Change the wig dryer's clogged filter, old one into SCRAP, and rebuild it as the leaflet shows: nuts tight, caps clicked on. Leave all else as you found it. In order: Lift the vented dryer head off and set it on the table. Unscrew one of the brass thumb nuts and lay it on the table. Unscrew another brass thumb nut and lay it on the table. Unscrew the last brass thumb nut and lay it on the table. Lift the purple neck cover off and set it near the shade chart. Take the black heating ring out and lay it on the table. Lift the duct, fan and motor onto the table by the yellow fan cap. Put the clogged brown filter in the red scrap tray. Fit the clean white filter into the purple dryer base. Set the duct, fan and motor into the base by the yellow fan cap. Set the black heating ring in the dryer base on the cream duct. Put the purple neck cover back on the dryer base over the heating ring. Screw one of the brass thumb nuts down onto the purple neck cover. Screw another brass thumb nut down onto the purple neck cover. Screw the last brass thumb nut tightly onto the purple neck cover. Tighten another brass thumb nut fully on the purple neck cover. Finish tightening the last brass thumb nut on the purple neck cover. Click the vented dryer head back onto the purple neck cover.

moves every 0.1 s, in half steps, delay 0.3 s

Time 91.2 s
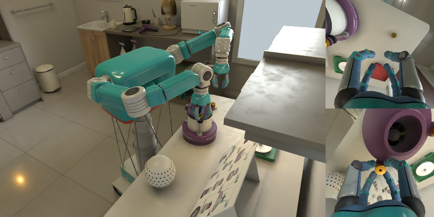C533 R530652465500600500574500432029t500479623i522500623m500521623r480500623e465609434 L564644523500600500446500584032t500523623i523500623m500477623r477500623e582595593

R497498501499616502500t500499500i500500501
R499498502499616502500
R499498502500616500500
R499496502500616500500
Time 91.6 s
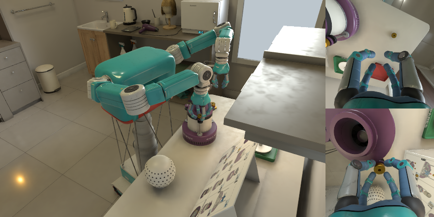C533 R530652465500600500496500400031t500478623i522500623m500523623r478500623e465606435 L564644523500600500446500584032t500523623i523500623m500477623r477500623e582595593

R497496501499616502500
R499496502499616502500
R499496502500618500500
R499496502500618500500
